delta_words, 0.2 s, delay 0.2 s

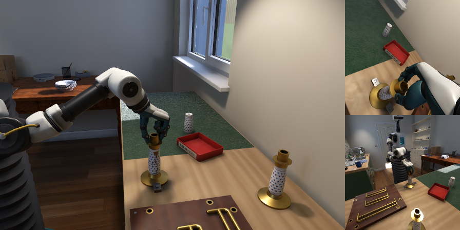R -55 362 706, -1 100 0, 77 0 64, 30, tips 15 25 124, 24 70 125, 7 70 125, -10 43 56, -22 42 51. Base. Camera 526, 1 37 93, 100 -2 0

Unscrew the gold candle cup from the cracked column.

R right 1 away 1 cw 53 open 1t500499500i500500500m500500500r500497507l500498506 B500500500
